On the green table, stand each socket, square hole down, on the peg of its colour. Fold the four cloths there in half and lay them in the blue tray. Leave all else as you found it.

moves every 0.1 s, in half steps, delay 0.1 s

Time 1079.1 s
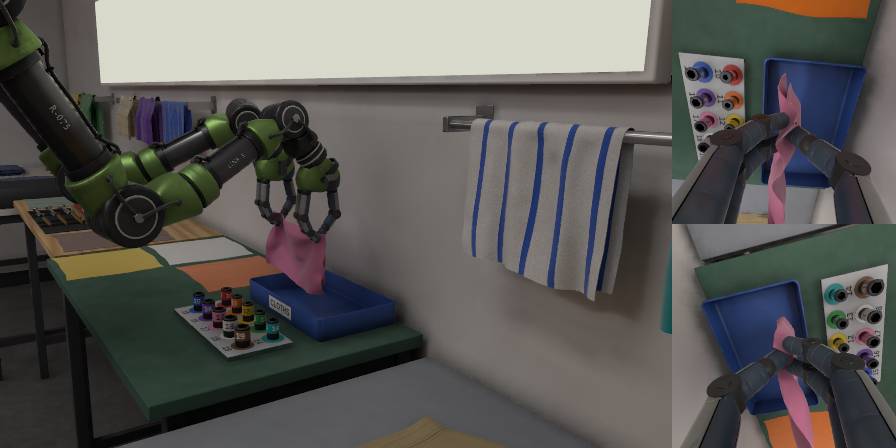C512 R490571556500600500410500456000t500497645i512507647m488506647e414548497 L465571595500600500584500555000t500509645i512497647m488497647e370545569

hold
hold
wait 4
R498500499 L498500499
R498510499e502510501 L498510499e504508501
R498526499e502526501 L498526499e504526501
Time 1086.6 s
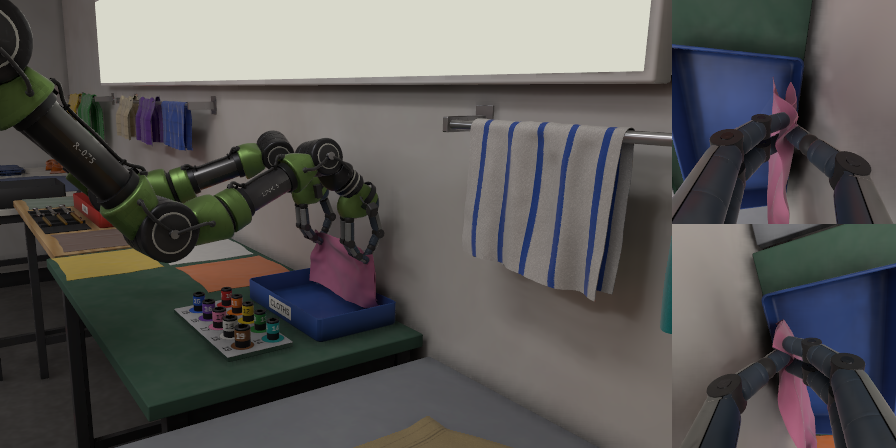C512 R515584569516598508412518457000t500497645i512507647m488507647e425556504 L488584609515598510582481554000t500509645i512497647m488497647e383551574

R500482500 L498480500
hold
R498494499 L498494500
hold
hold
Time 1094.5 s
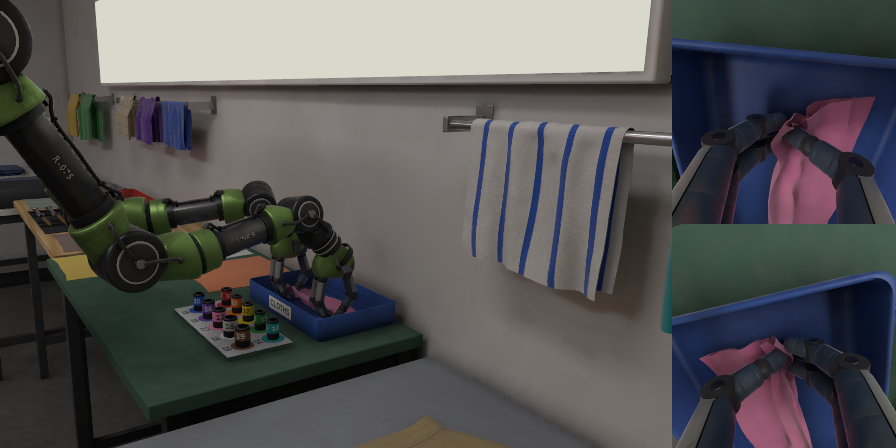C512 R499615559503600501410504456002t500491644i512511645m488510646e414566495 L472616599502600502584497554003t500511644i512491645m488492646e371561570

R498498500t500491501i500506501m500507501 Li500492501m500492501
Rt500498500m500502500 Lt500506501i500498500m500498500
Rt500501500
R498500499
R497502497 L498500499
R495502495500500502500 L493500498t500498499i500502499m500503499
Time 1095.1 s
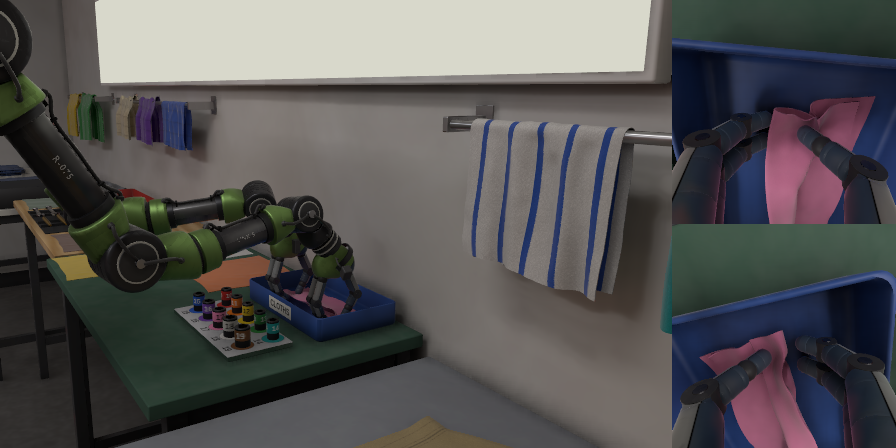C512 R499615559503600501410504456023t500480645i512519647m488519646e414566495 L472615599502600502584497554024t500521645i512481646m488481647e371561570

R490502494 L490500494498500500500t500494498i500505498m500505498
R488500493499500504500 L488498493497500503500t500493498i500505499m500505499
R486498491 L487496491
R487496491497500505500 L488494493499500502500
R488492493 L488492493499500502500t500500501
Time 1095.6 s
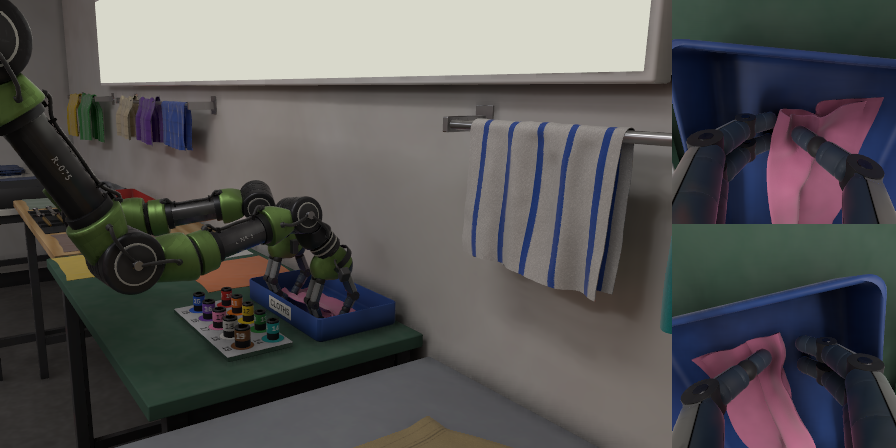C512 R497615558502600501410502456023t500479645i512519647m488519646e413567494 L471615598502600501584498554014t500516644i512485645m488485645e370562570

R490488494 L488488493t500501501i500499500
R490486494 L490486494t500502501i500499501m500499501
R491486496 L490486494
R491486496 L491486496i500499501
R493486496 L491486496
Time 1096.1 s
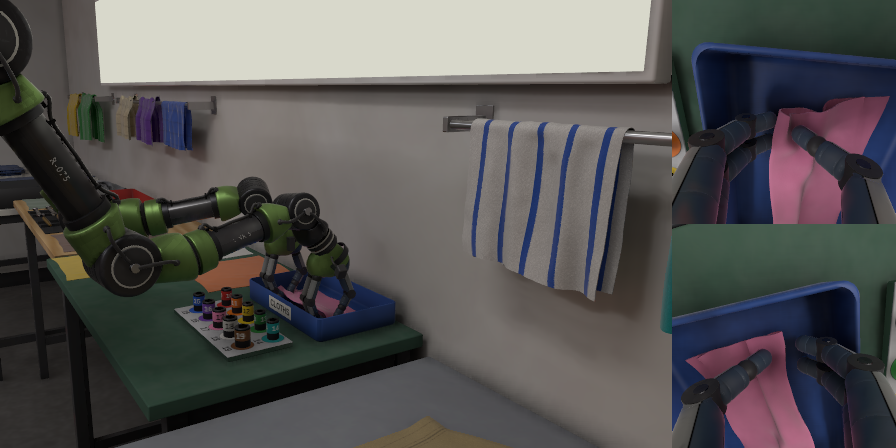C512 R495613556500600500410500456023t500480645i512519647m488519646e412567494 L469613597500600500584500554014t500516644i512485646m488485646e369563569

R493486496 L493484496t500503501i500498500m500497500
R493484496 L493484496t500504501i500497500m500496500
R493484496 L493484496
R493484498 L493484498
R495484497 L495482497
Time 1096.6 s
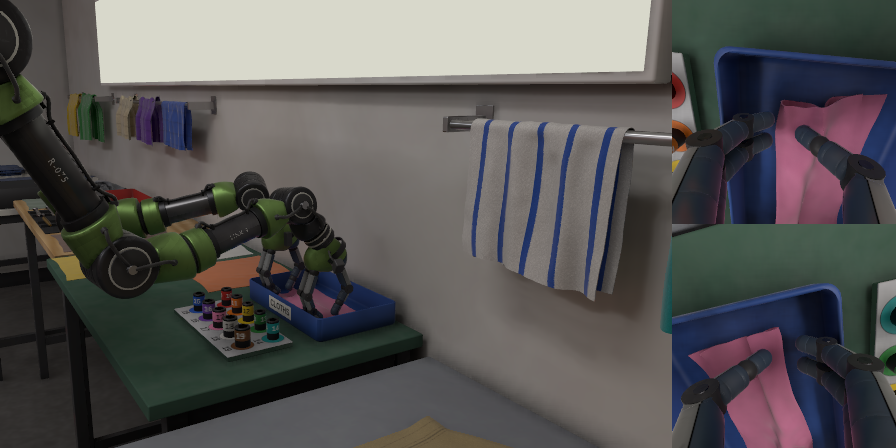C512 R494610555500600500410500456023t500480645i512519647m488519646e411568493 L467610596500600500584500554021t500520645i512482646m488482646e368564569

R496482499 L495484497
R496484499 L495484497
R496484499 L496482499
R496482499 L496482499
R498482499 L498482499
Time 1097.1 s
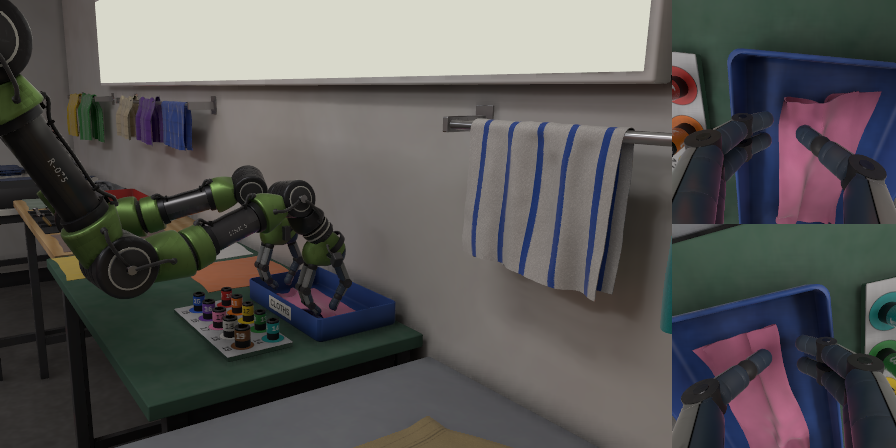C512 R493607555500600500410500456023t500480645i512519647m488519646e411568493 L467607595500600500584500554022t500520645i512481646m488481646e367564569

R498482499 L498484499
R498484499 L498484499
R496484499 L496484499
R496484499 L496484499
R496486499 L496484499
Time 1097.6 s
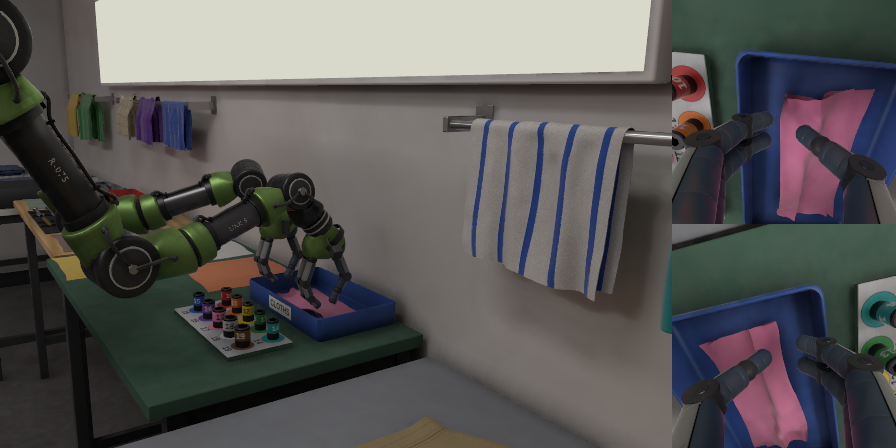C512 R493603555500600500410500456023t500480645i512519647m488519646e412568493 L466603595500600500584500554022t500520645i512481646m488481646e368564569

R498488499 L498488499
R498492499 L498492499
hold
L498496499
hold
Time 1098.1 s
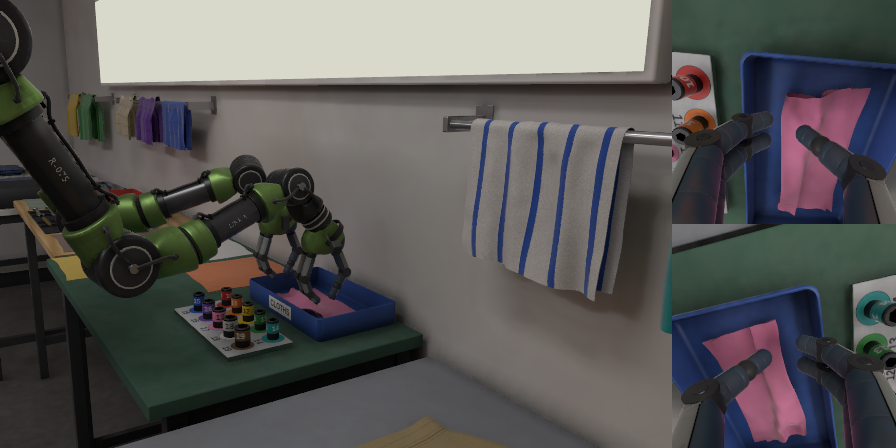C512 R493601554500600500410500456023t500480645i512519647m488519646e412568493 L466601595500600500584500554022t500520645i512481646m488481646e368564569

hold
hold
R498500500t500505500i500495500m500496500 L500502500t500495500i500504500m500505500
R500506502 L500506502
R503514505t500505500i500495500m500496500 L504514501t500495500i500504500m500505500
R504522507t500505500i500495500m500496500 L506522501t500495500i500504500m500505500
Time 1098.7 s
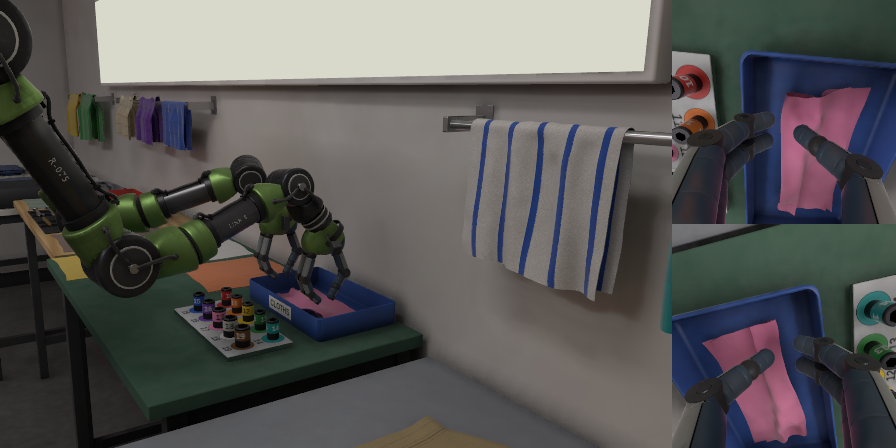C512 R493602555500600500410500456016t500483645i512516647m488517646e412568494 L466601595500600500584500554016t500517645i512484646m488484647e368564569

R504528509m500496500 L511530502t500498500i500501500m500501500
R507532511t500502500i500498500m500499500 L511534502t500491497i500507498m500507498
R509534512t500507497i500494498m500495498 L513536503t500498499i500502499m500502499
R509534512t500501500i500498500m500499500 L513536503t500493497i500505498m500506498
R507530513t500504498i500496498m500497499 L511532503500500500500t500501501i500499501m500499501
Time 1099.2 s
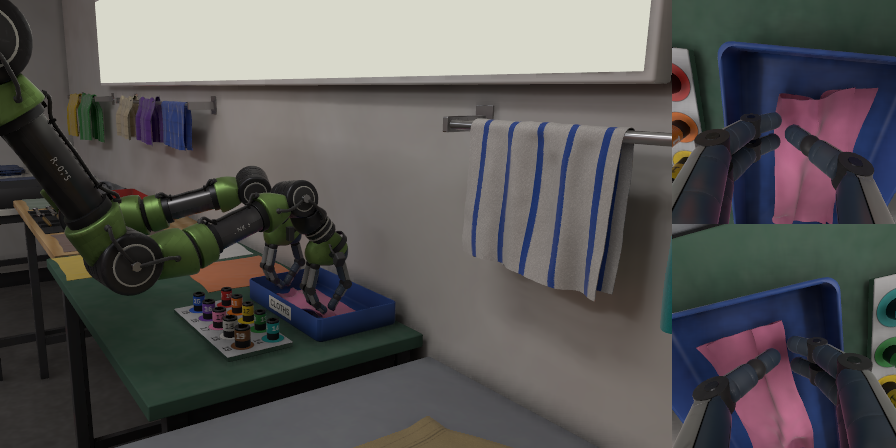C512 R494608557500600500410500456005t500489645i512511646m488512646e413567495 L469608595500600500584500554002t500509644i512490645m488490645e370563569

R507526511t500497502i500502501m500500501 L509528502t500497499i500502499m500502499
R504520507t500497501 L506520501t500505502i500498501m500497501
R501512504 L504514499t500504502i500499501
R500506502
Lm500499501
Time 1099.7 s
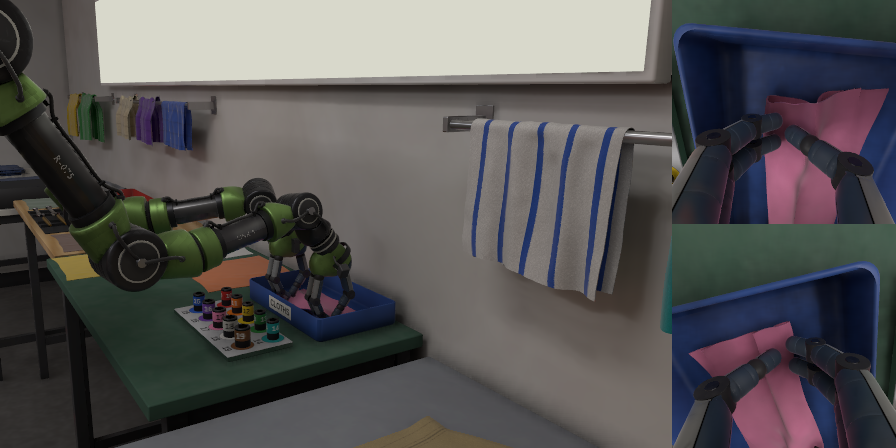C512 R496614559500600500410500456005t500488645i512510647m488511646e414566496 L471615596500600500584501554004t500511645i512490646m488490646e372561569

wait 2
Rt500499501
L498500500
R498500499
hold
R496500499 L496498499
R493498498 L493498498i500499501
R490500494 L491500496
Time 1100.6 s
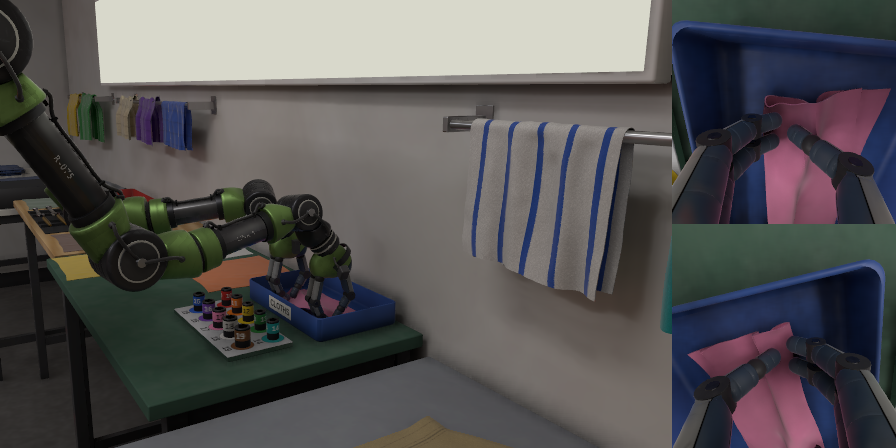C512 R496615559500600500410500456006t500488646i512511647m488511646e414566496 L471615596500600500584500554006t500512646i512490646m488489647e372561569

R488500493t500499500 L490500494
R488500493 L490500494
R488500493 L490498494
R488500495 L490500494
R488500495 L490500494
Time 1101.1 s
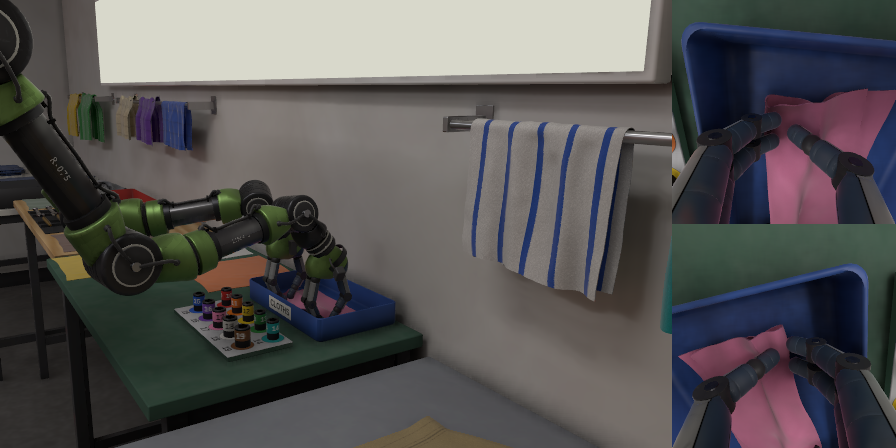C512 R494615558500600500410500456007t500487646i512511647m488511646e412567494 L470615595500600500584500554006t500512646i512489647m488489647e370562569

R490500494
R492500494t500501500 L493500498
R493500496 L493502498
hold
Li500499500
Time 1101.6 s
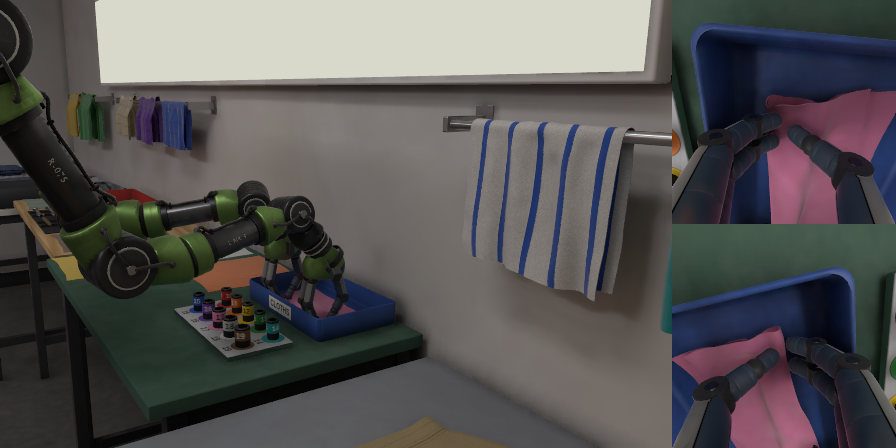C512 R493615557500600500410500456007t500487646i512511647m488511646e411568493 L469615594500600500584500554005t500512646i512490646m488489647e369563568

Rt500502499
hold
Li500497501
hold
R498498500t500499500i500502500m500502500 L498496500t500503500i500494501m500497500
R498492500 L498492500m500496500
R498484500t500498500 L498482500i500494501
R500470498i500502500 L500468498m500499500
R498458500i500501500 L498456500t500499500i500501500
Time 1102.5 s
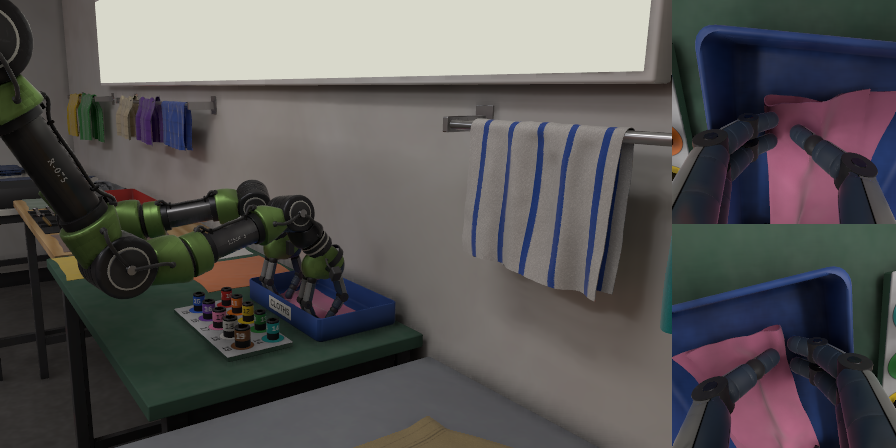C512 R492614557500600500410500456009t500487645i512512647m488513646e411568493 L468615594500600500584500554012t500515646i512486647m488486646e369563568

R499448502 L497446503502498500500t500499500m500501500
R494446510 L493444512
R491450521500498500500 L487450524
R485460532500496500500 L482460537500498502500i500501500
R482468543500494500500 L478470546500496500500
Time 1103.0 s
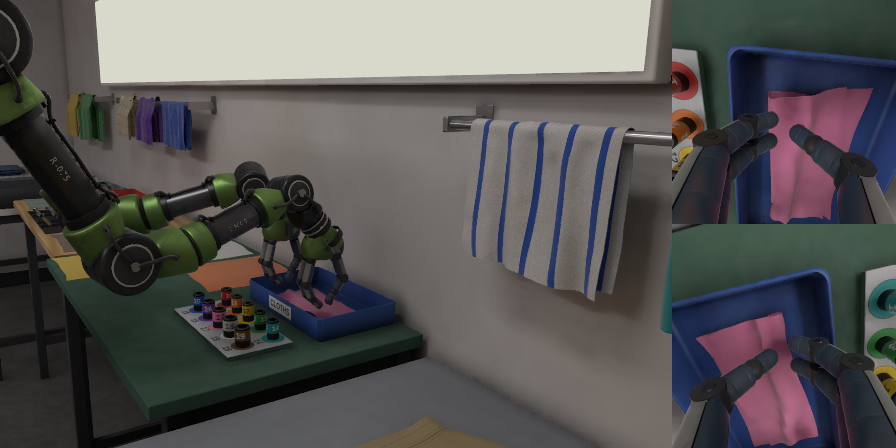C512 R492605558500600500410500456010t500486645i512513647m488513646e412567495 L468605595500600501583500555010t500514646i512486647m488487646e369563569

R479474548500494500500 L477474551500496500500
R479476548500494500500 L475478551500496500500
R481476548500492500500 L477478549500496500500
R482480543 L478480544500496500500
R484484535500494500500 L482484535500496500500
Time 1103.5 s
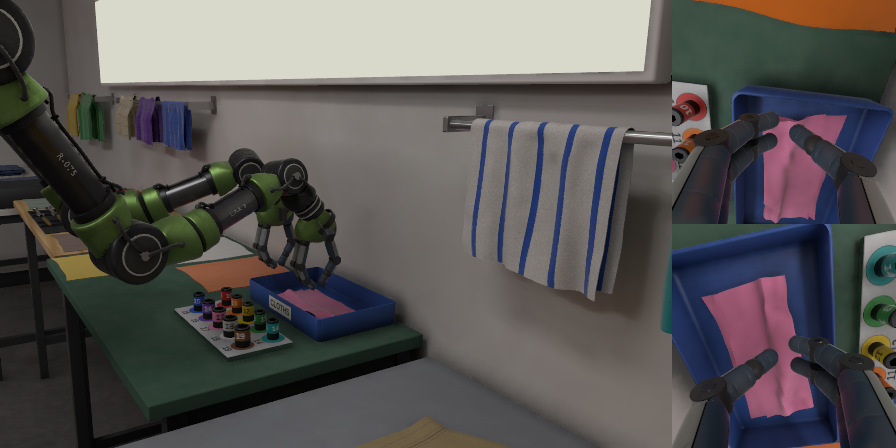C512 R488599568500600500412500452010t500486645i512513647m488513646e413564501 L464598606500600500582500557010t500514646i512487647m488487646e368563573

R487488524 L487488524
R493492512 L491492514
R495496505
hold
hold
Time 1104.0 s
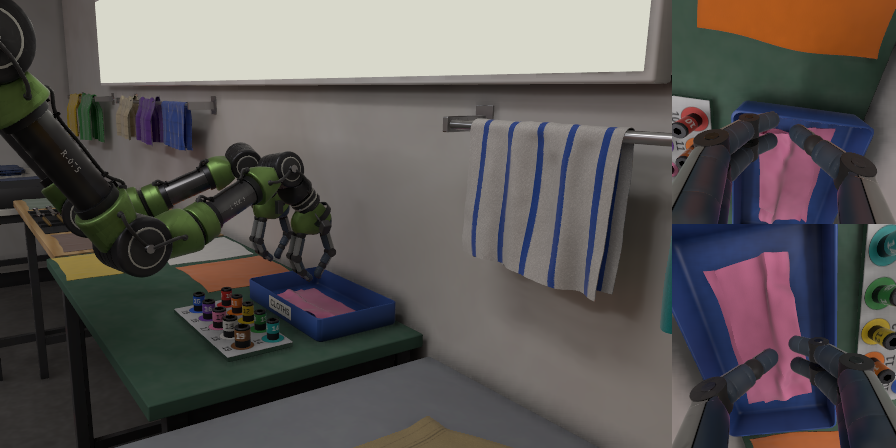C512 R486596574500600500414500449010t500486645i512513647m488513646e414563504 L461596613500600500581500559010t500514646i512487647m488487646e367563575

hold
L503500497t500498499i500501499
L509502496t500494498i500504499m500503499
L519506491500502500500t500498500i500501500m500501500
L526512488t500496498i500504499m500504499
L535516483500504500500t500502501i500500501m500501501
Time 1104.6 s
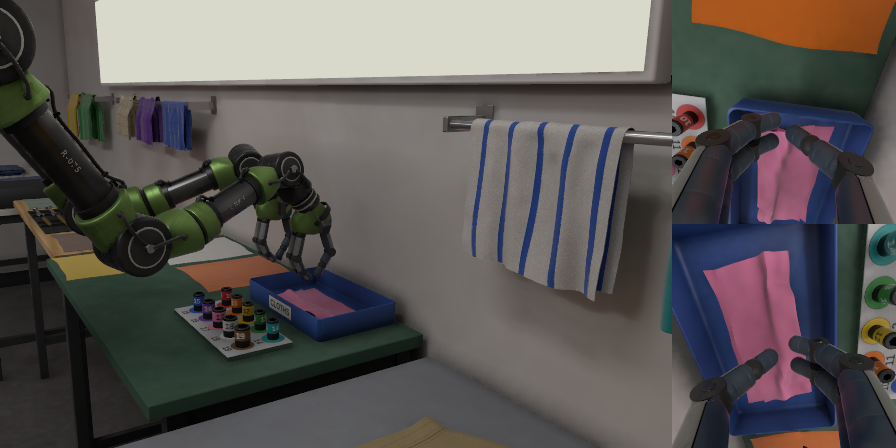C512 R486596574500600500414500449010t500486645i512513647m488513646e414563504 L463597612500600500581500558005t500510645i512489646m488488646e368562575

L541518482500504500500
L542520480500504500500
L544520479500504500500
L541524482500504498500
L536530485500504498500
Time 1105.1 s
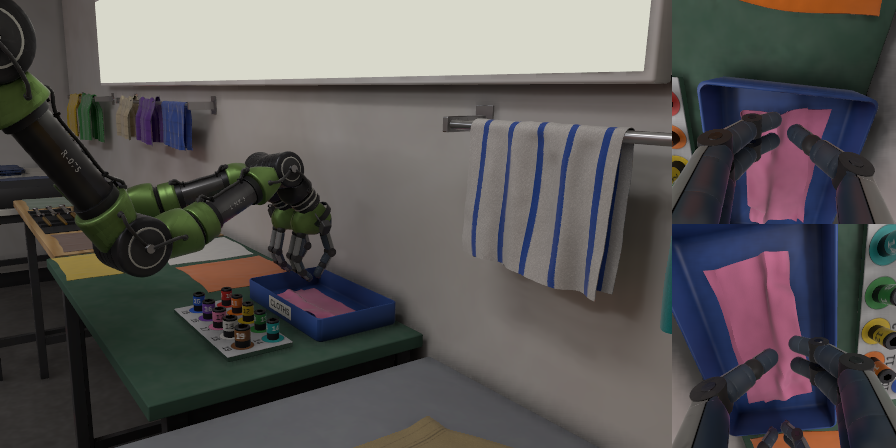C512 R486596574500600500414500449010t500486645i512513647m488513646e414563504 L473601608499600500583501556006t500512645i512489647m488489647e375558575

L526538488
L517544492
L507544496
L504540499
L500530498
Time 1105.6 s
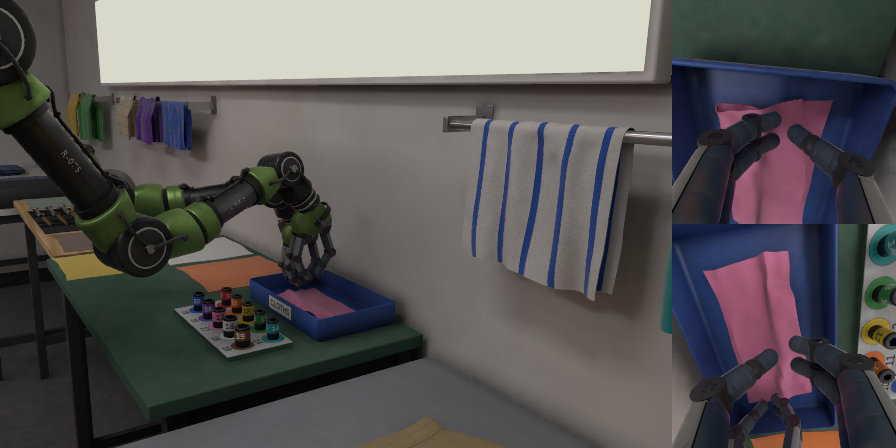C512 R486596574500600500414500449010t500486645i512513647m488513646e414563504 L478611606499600500584501555006t500512645i512489647m488489647e379555574

L500520498
L498510499
hold
hold
hold
hold
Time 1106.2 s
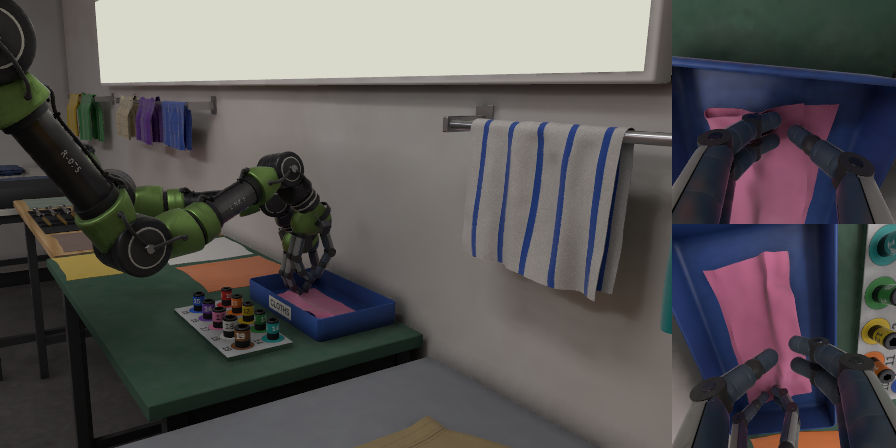C512 R486596574500600500414500449010t500486645i512513647m488513646e413563504 L478615606500600500584500555006t500512645i512489647m488489647e379554574

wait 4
L502498501
L505498505
L510498506
L510498506
L510498508
L510498508
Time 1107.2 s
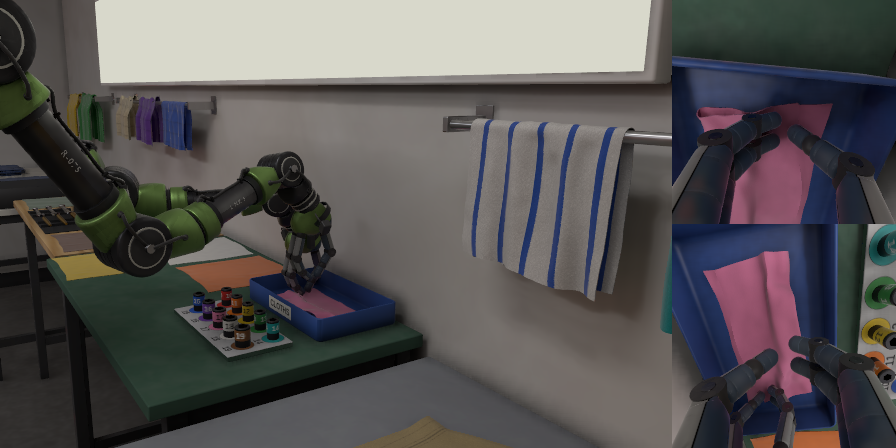C512 R486596574500600500414500449010t500486645i512513647m488513646e414563504 L479615607500600500584500555006t500512645i512489647m488489647e381552575

L510498506
L510498506
L505500505
L503500503
hold
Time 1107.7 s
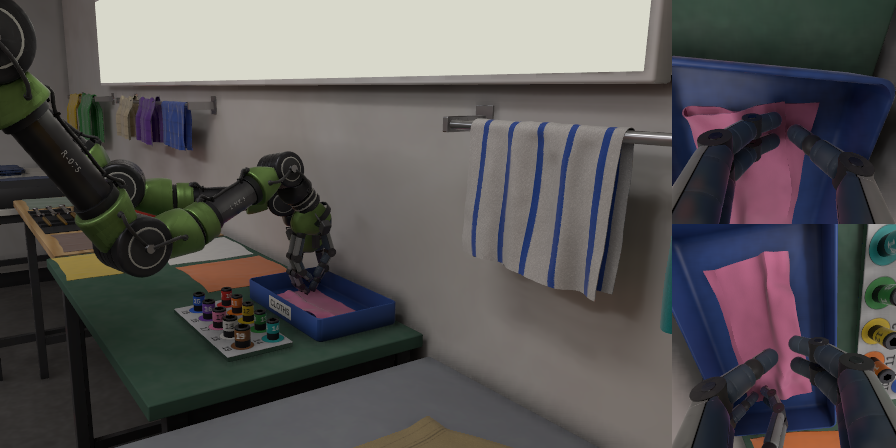C512 R486596574500600500414500449010t500486645i512513647m488513646e413563504 L482615609500600500584500555006t500512645i512489647m488489647e384549576

hold
hold
L498492499
L498484499
L498470499
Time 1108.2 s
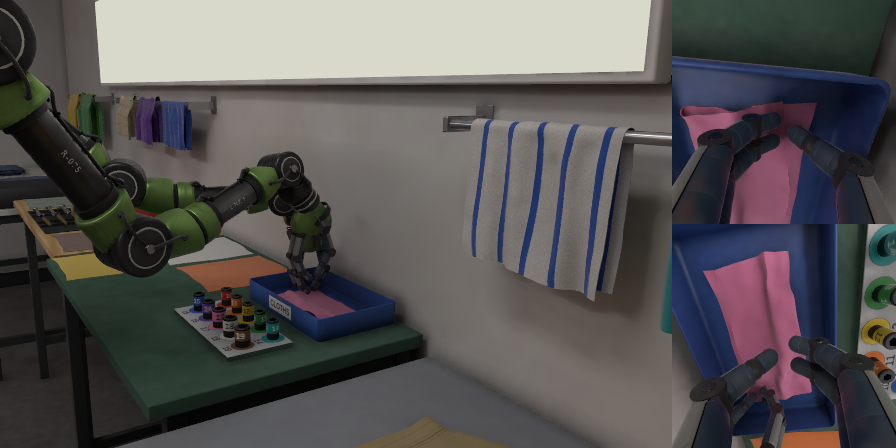C512 R486596574500600500414500449010t500486645i512513647m488513646e413563504 L483614609500600500584500555006t500512645i512489647m488489647e385549577

L498460499
L494448499
L488442501
L474446504
L460456505500498500500
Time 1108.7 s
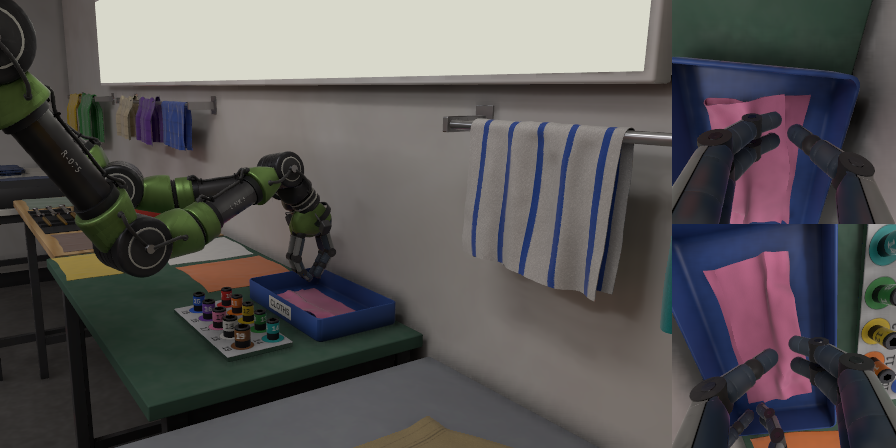C512 R486596574500600500414500449010t500486645i512513647m488513646e413563504 L482606609500600500584500555006t500512645i512489647m488489647e383550576

L447468509500496500500
L440476508
L436480509500496500500
L438482509500496500500
L443484510500496502500
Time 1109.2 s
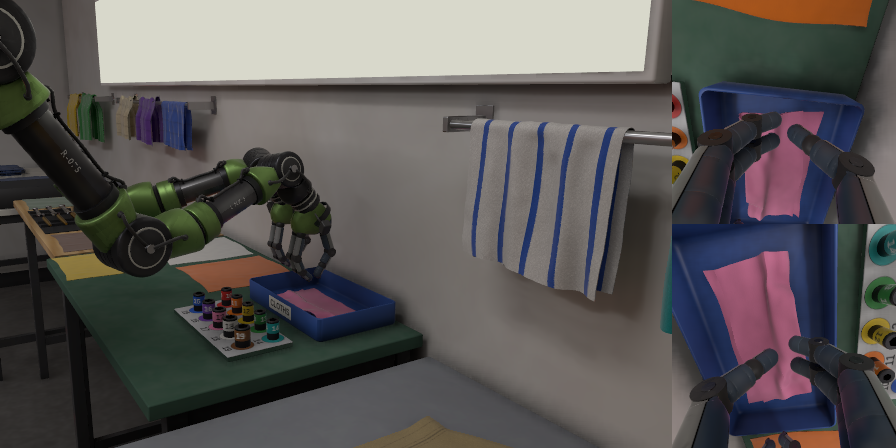C512 R486596574500600500414500449010t500486645i512513647m488513646e414563504 L470598611501600500582499557006t500512645i512489647m488489647e374558576

L450486508
L463488507500498502500
L474492504
L486494501500498500500
L494498499
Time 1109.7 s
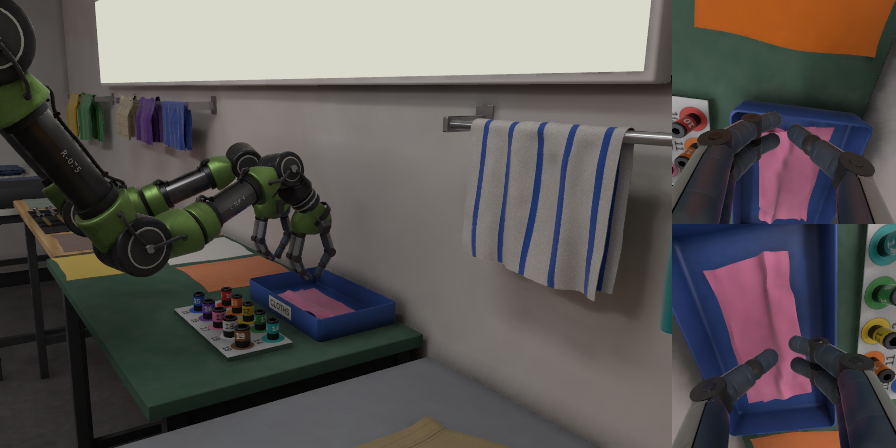C512 R486596574500600500414500449010t500486645i512513647m488513646e414563504 L461596613500600500581500558006t500512645i512489647m488489647e368563575

hold
hold
L503500497
L509504494500502500500
L518508489
L525512486500502500500
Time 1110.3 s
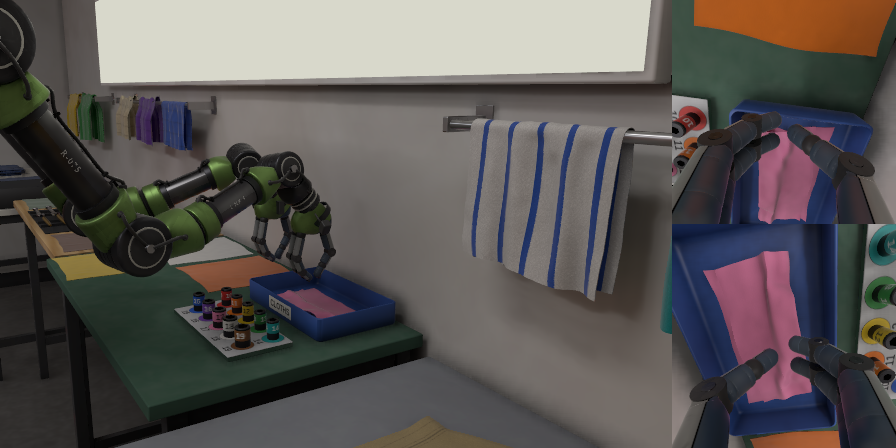C512 R486596574500600500414500449010t500486645i512513647m488513646e414563504 L462596612500600500581500558006t500512645i512489647m488489647e368563575

L535516481500504500500
L540518480
L544520479500504500500
L544520479500504500500
L539528480500504500500
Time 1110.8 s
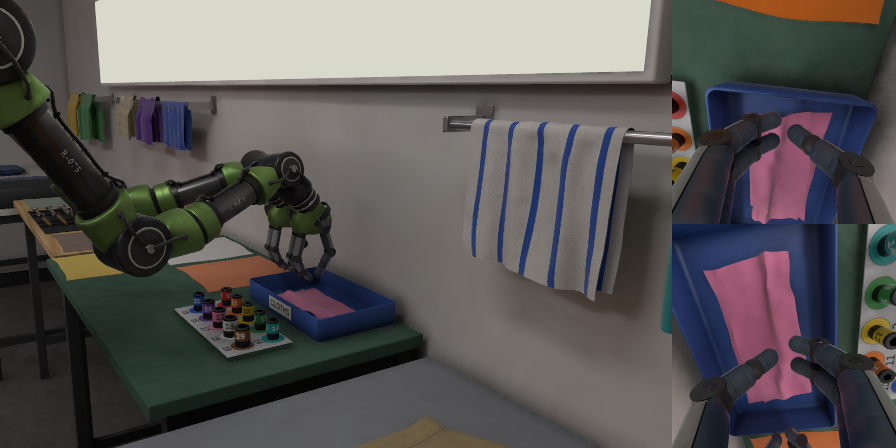C512 R486596574500600500414500449010t500486645i512513647m488513646e414563504 L471600609499600500583500556006t500512645i512489647m488489647e373559575

L533534484500504498500
L523542486
L513546493
L505548495
L501542498
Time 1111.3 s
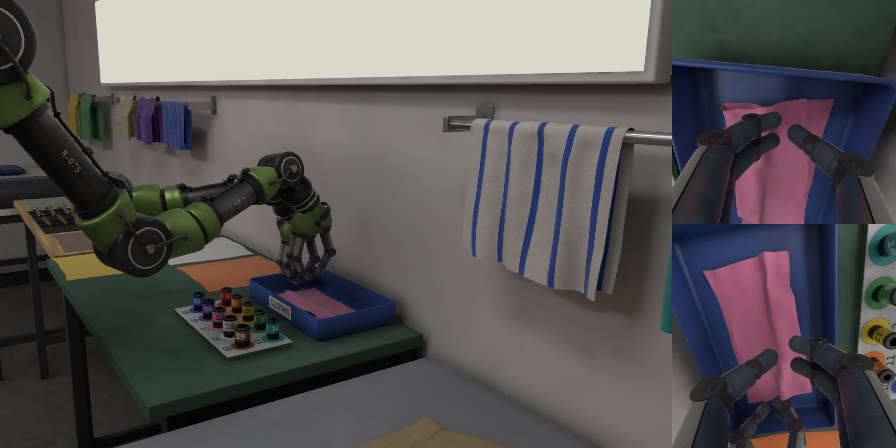C512 R486596574500600500414500449010t500486645i512513647m488513646e414563504 L477610606500600500584500554006t500512645i512489647m488489647e378555574

L501530498
L500520500
hold
hold
hold
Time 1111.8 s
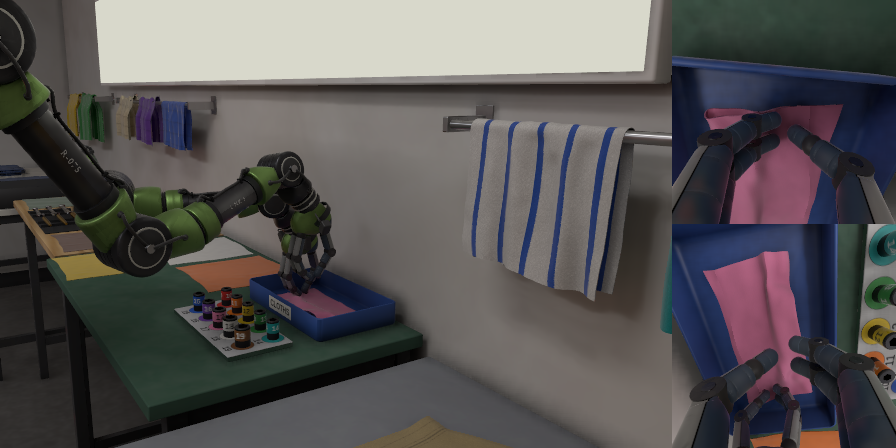C512 R486596574500600500414500449010t500486645i512513647m488513646e413563504 L477615605500600500584500555006t500512645i512489647m488489647e379555574

hold
L498500499i500500499
hold
L498502499
hold
L498500499
Lm500499499
L500500502
L505500505i500500501
L508500506
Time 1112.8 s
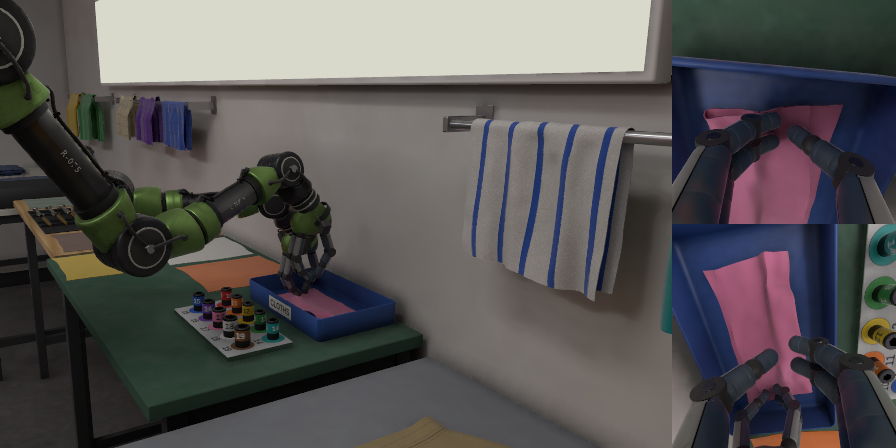C512 R486596574500600500414500449010t500486645i512513647m488513646e414563504 L478615606500600500584500555005t500511645i512489646m488489646e379555574

L510500508m500500501
L510500508
L510500508t500502501
L510500508i500502500
L510500506
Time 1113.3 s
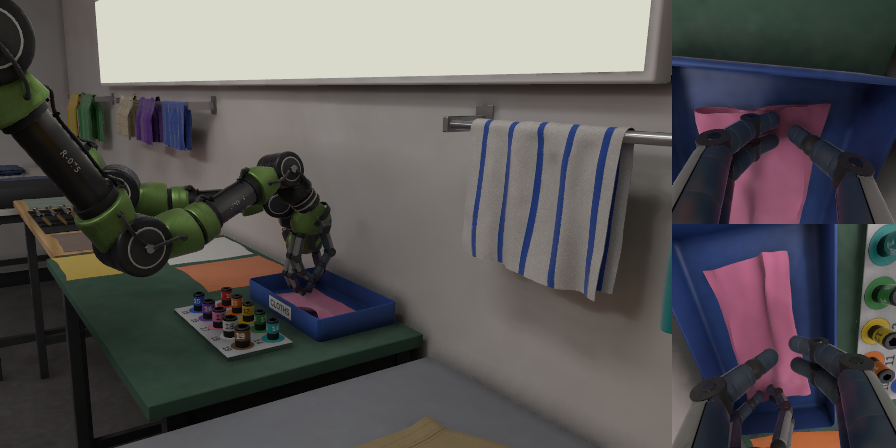C512 R486596574500600500414500449010t500486645i512513647m488513646e414563504 L480615607500600500584500555007t500512646i512488647m488488647e382552575

L507500504t500501500
L505500505i500502499
hold
hold
hold
